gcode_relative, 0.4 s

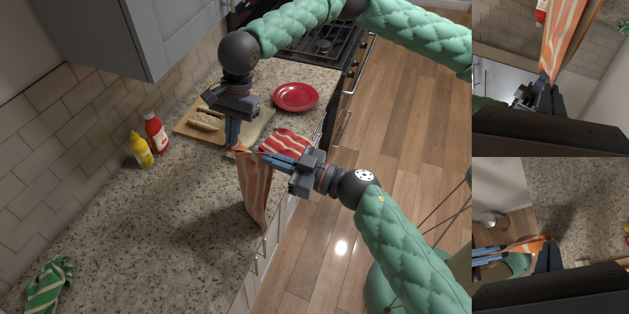R 883 8 822, 14 29 -95, 91 -41 0, 2. L 795 61 814, 91 -41 0, 41 91 -8, 3. Base. Camera 789 517 1366, 11 -64 -76, -99 -7 -8

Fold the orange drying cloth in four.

T1 G91 G1 X-21.8 Y-48.3 Z28.2 A0.4 B-0.5 C0.0 S0.0
T2 G91 G1 X-21.7 Y-47.8 Z28.6 A3.0 B-1.4 C-0.1 S1.0
